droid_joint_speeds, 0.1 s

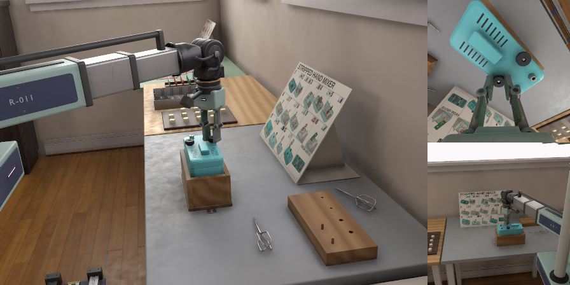R joints -28 92 97 97 0 -92 161, 626 309 154, 0 0 -100, -73 69 0, 21. Torso joints 686. Base. Camera 493 -791 562, 12 93 -36, 99 -14 -5

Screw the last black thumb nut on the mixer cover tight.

[0.00, 0.00, 0.000, -0.001, -0.01, 0.00, 0.01, 0.67, 0.000, 0.000, 0.000, 0.00]
